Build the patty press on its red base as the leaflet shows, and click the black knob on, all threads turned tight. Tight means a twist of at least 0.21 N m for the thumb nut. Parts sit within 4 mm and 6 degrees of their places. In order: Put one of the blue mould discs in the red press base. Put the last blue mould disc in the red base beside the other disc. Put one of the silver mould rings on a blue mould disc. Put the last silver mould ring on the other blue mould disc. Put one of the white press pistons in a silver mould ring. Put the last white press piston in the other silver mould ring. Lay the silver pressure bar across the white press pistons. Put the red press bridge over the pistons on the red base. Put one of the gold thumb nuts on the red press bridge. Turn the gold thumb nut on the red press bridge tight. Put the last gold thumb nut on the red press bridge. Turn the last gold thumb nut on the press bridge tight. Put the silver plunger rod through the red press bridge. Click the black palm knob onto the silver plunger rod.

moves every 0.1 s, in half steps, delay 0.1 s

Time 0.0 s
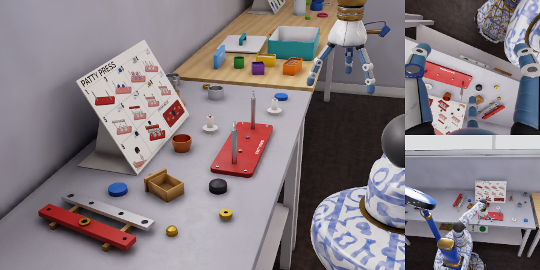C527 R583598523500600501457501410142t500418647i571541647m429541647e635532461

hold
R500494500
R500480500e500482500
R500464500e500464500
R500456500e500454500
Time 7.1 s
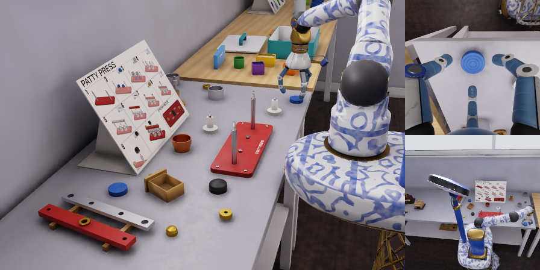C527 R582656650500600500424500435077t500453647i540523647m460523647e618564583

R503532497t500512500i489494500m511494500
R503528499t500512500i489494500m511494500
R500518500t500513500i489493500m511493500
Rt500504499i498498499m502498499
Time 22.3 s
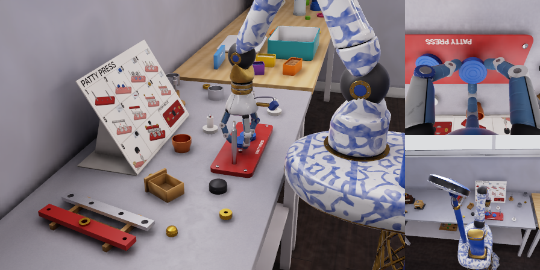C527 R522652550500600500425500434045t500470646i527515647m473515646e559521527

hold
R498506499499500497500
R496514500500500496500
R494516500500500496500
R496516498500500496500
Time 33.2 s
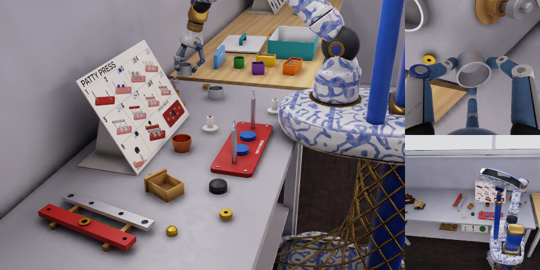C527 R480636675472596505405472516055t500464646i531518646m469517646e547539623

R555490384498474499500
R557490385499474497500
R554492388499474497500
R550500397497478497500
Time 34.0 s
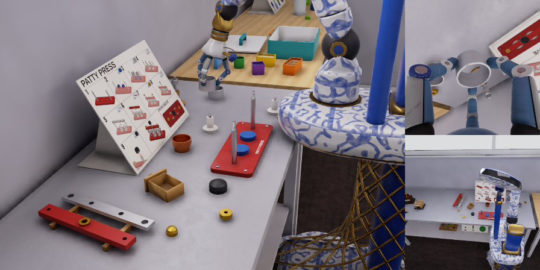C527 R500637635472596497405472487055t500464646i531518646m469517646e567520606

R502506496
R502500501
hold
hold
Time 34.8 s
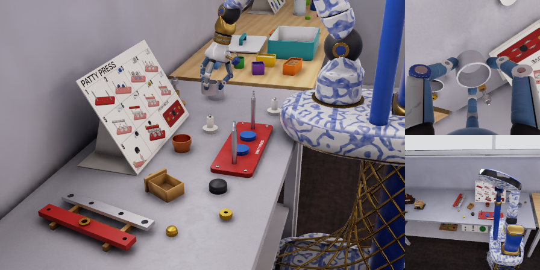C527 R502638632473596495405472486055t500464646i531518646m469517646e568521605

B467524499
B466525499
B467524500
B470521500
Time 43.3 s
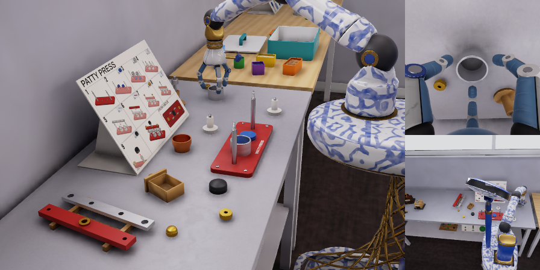C527 R508654666500600500424500434072t500457646i538522647m461522647e560558614

R500510500t500510500i490494500m510494500
Rt500501499i497498499m503498499
Rt500504498i492496497m508496497
Rt500509497i487493495m513492495
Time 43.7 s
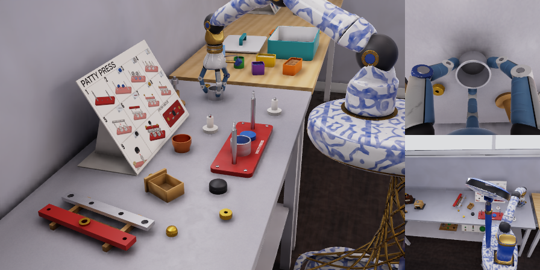C527 R508657666500600500425500434056t500465647i532518647m468518647e559560614

Ri488493496m513493496
hold
hold
R500482500
R500464494
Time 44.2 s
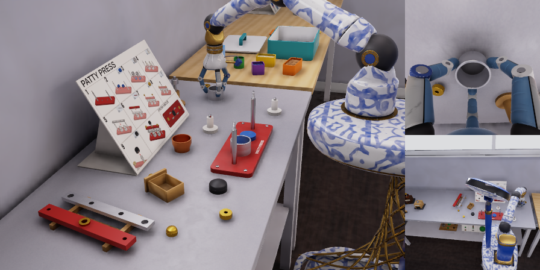C527 R508657666500600500425500434054t500466646i531517646m469518646e559560614

R498454467
R498452436
R495452405
R496452386
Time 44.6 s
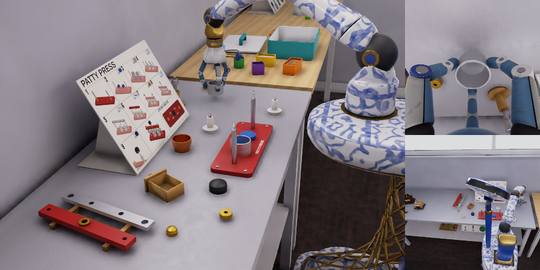C527 R507649659500600500424500434054t500466646i531517646m469518646e561551609

R496454377
R495454375500498500500
R496456376
R499454374499498497500
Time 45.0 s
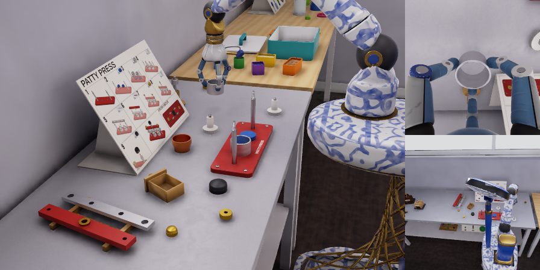C527 R506640638499600500424500434054t500466646i531517646m469518646e565537594

R504454374
R510454375
R520454376
R531456381
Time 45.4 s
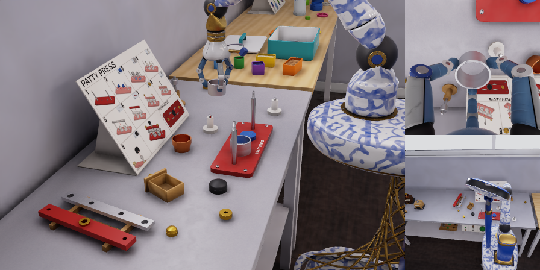C527 R507630608499600501425500434054t500466646i531517646m469518646e572527580

R544458391
R556462404
R558480420
R557504435
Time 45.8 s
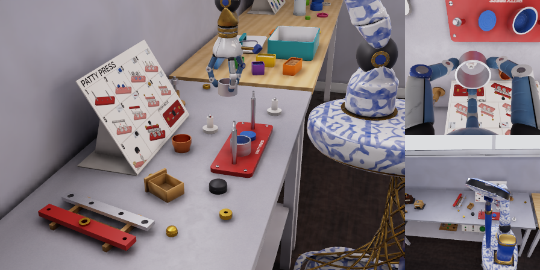C527 R516621585499600501425499434054t500466646i531517646m469518646e586519570

R547536448499498497500
R537562461
R525586476
R515596484
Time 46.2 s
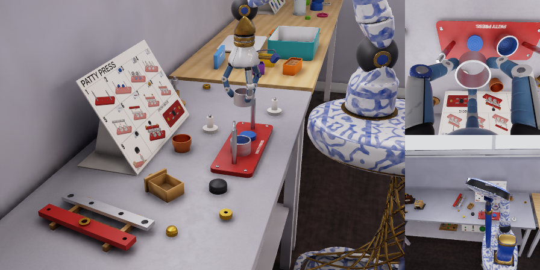C527 R526628574499600500426500433054t500466646i531517646m469518646e591517568

R507580492
R503552497e464516494
R502524501
hold
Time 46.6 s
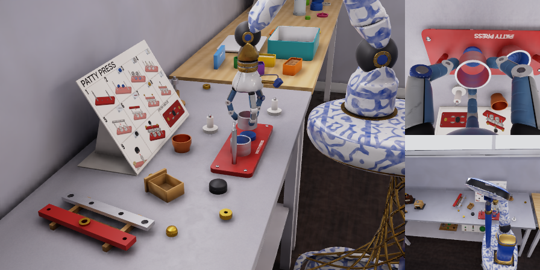C527 R528644571500600500426500433054t500466646i531517646m469518646e581521567

Rm511493496
hold
R500500500
R500508500
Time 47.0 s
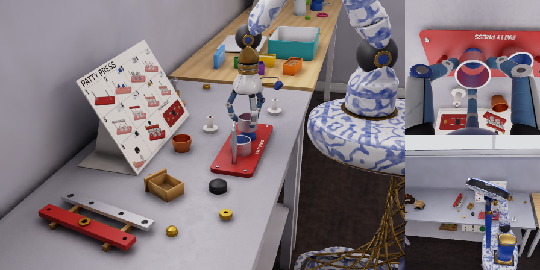C527 R528645572500600500426500433054t500465646i531517646m469517646e580521567

R501514498
R503518499
R502518501
R500518500
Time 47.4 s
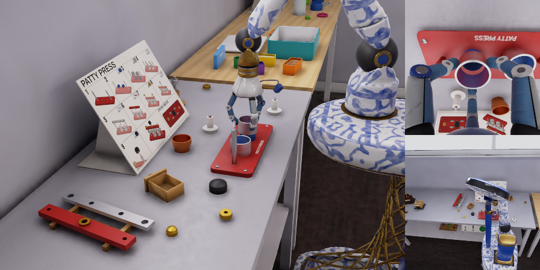C527 R528648571500600500426500433054t500465646i531517646m469517646e578522567

R500516500
R500516500
R500516500
hold
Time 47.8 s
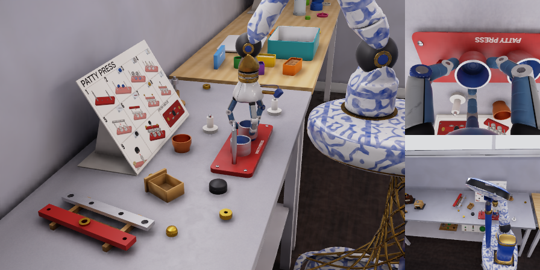C527 R528651571500600500426500433054t500465646i531517646m469517646e576523567

hold
hold
hold
R500502500t500507498i491496498m508495498
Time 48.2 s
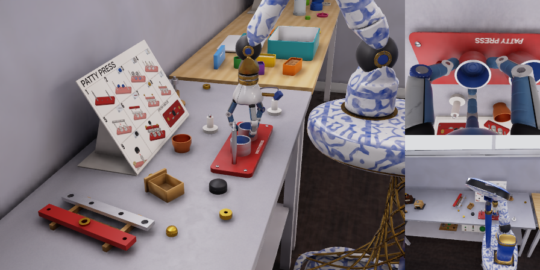C527 R528653571500600500426500433054t500465646i531517646m469517646e575524567

R500506500t500502499i497498499m503498499
Rt500499500i501500500m499500500
R500498500t500499500i501500500m499501500
R500480500t500498500i502501500m499501500
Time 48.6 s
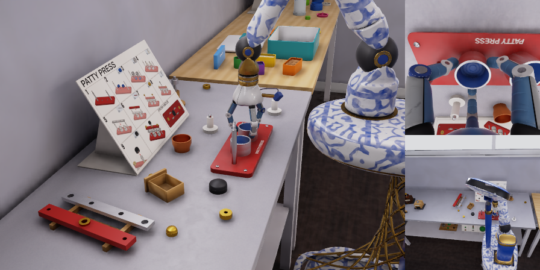C527 R528654571500600500426500433057t500464646i532518646m468518646e574524567

R500456500t500498500i502501500m498501500
R501428503t500494500i505503500m496503500
R502410505t500493500i505504500m494504500
R506406511
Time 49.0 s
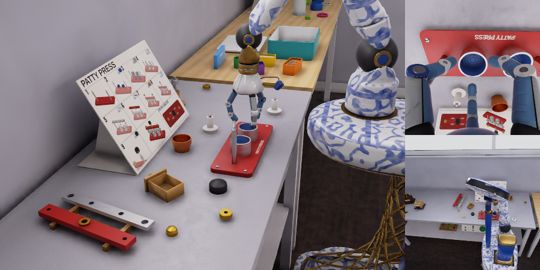C527 R528643572499600500426499433065t500460646i536520646m465520646e581521567

R511412520
R517426533
R523440544
R529462555501502498500i501500500
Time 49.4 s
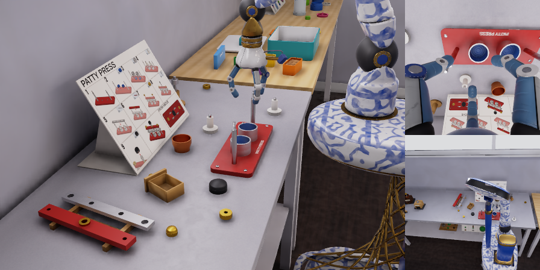C527 R530627576499600500426499433073t500456646i538522646m461522646e595515567

R535482562
R540502572
R545516581500502500500
R549532587
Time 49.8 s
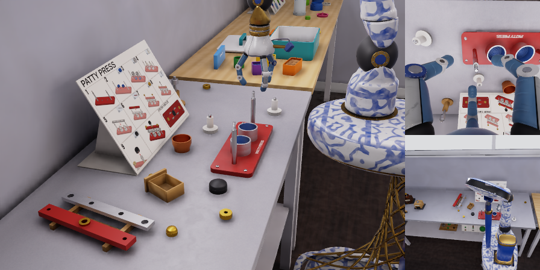C527 R539623591500600500425500433073t500456646i539522646m461522646e602514569

R553542593
R556550596
R554550595
R551550587
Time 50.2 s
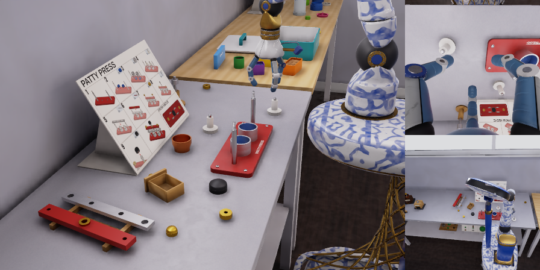C527 R550632610500600499425499434073t500456646i539522646m461522646e600514574

R543548576502502501500
R529544551
R515534528
R506518511
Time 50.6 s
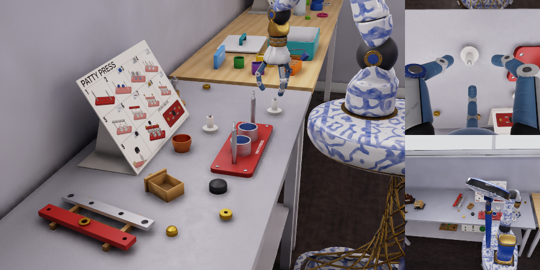C527 R558642624499600499424499434073t500456646i539522646m461522646e593518583

R501506503
hold
hold
R496520500t500502500i498499500m502499500
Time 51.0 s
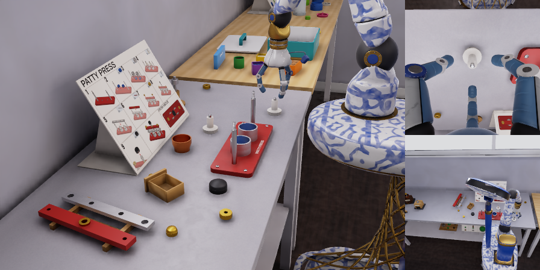C527 R558643625499600500424499435073t500456646i539522646m461522646e592518584

R493542501t500508500i493496500m507496500
R494550504t500512500i490494500m510494500
R497544503t500511500i490494500m510494500
R500528500t500511500i490494500m510494500
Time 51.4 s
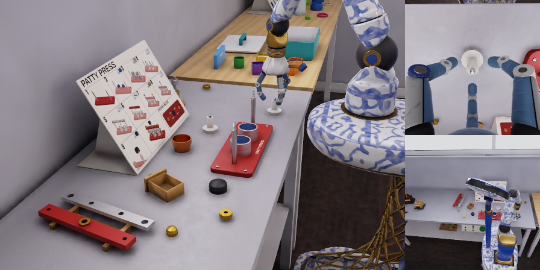C527 R557650625500600500424500435060t500463646i533519646m467519646e586521588

R500512500t500511500i490495500m510495500
R500502500t500511500i490495500m510494500
Rt500511500i490494500m510494500
Rt500511500i490494500m510494500
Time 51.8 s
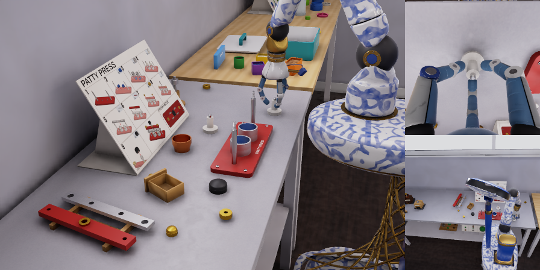C527 R557654625499600500424499434032t500477646i521512646m478512647e584523590

Rt500503500i497498500m503498500
Rt500503498i495497497m505498497
Rt500506496i491494494m509495494
Rt500509496i489493494m511494494
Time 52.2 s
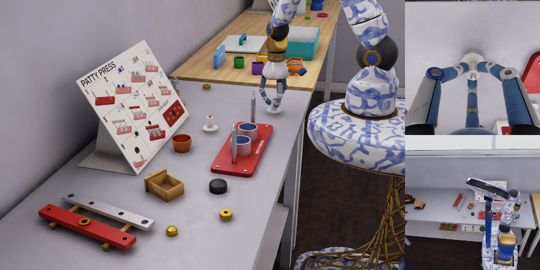C527 R557654625499600500424499434018t500484646i516509646m485508646e584523590

Rt500508496m509495495
Rt500506497i492496496m507496497
hold
Ri492495496
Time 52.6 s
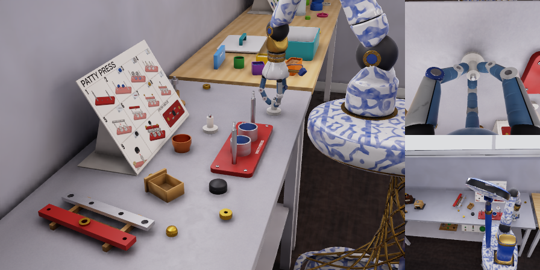C527 R557654625499600500424499434017t500484646i515509646m486508646e584523590

hold
hold
R501480498
R500458494
R497438471
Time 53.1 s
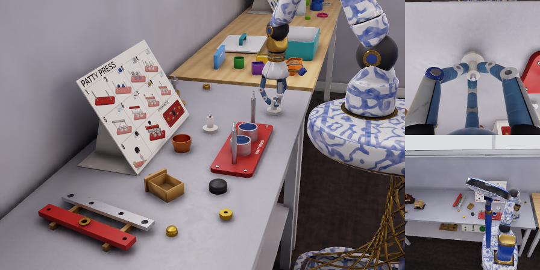C527 R557653625499600500424499434017t500484646i515509646m485508646e585522589

R493430443
R490432412t500507497i491494495m508496496
R488440392499498497500t500508496i489493494m510495495
R485448382t500509496i488492493m511494494
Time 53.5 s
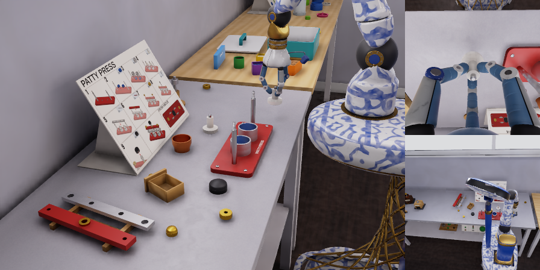C527 R556641617499600500424499435017t500484646i515509646m485508646e597516578

R482454380
R469454384
R457456392
R438460412498498499500
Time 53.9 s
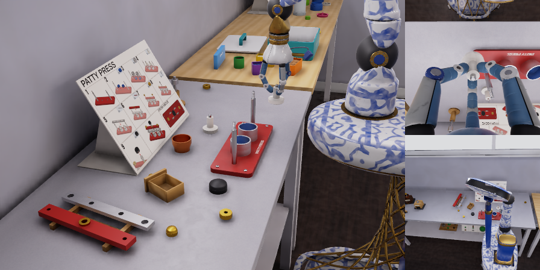C527 R552629590500600501425500434017t500484646i515508646m486508645e609513569

R424466432
R418484452
R425508467
R444540479
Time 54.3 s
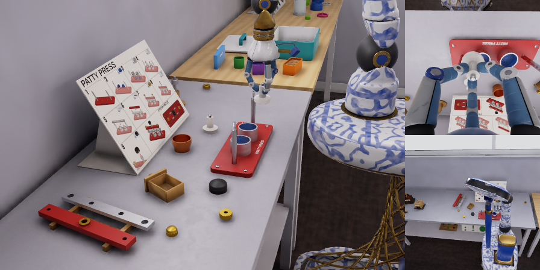C527 R537622575500600501425501434017t500484646i515508646m486508645e604513567

R461562489
R481562494
R493548497
R500526500
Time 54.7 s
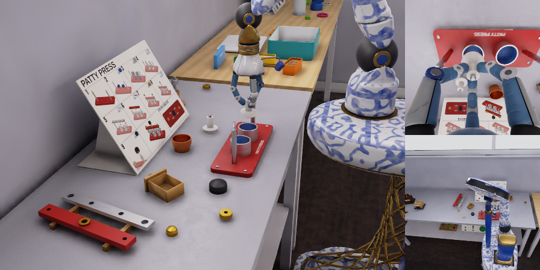C527 R528632571501600500425501434017t500484646i515508646m486508645e590517567

hold
Rt500507497i490494495m508495496
Rt500506497i492495496m506496497
R500502500
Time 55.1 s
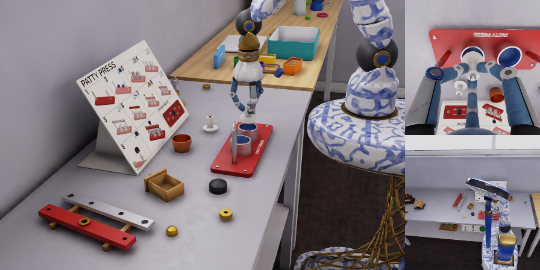C527 R528636571500600500425500433017t500484646i515508646m486508645e588518568

R500508500e492504493
R498516499501500498500
R498518499
R499518502
